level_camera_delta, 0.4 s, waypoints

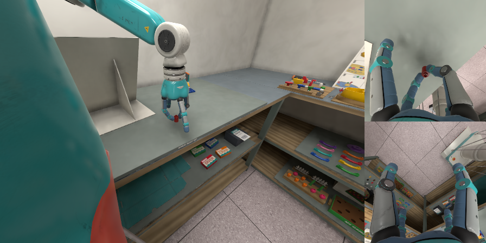R 520 -27 -136, 0 100 0, -61 0 79, 126, tips 0 -73 123, 72 0 123, 0 72 123, -72 0 123. L -20 218 351, 1 100 2, 91 -1 41, 11, tips 0 12 123, 79 0 120, 0 -13 123, -79 0 120. Base. Head 52 34. Camera 275, 0 56 83, 100 0 0

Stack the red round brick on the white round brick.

R505503504500500500500t500500500i500500500m500500500r500500500 L504502503500500500489t500494497i500500500m500509495r500500500 B580501485 E499500
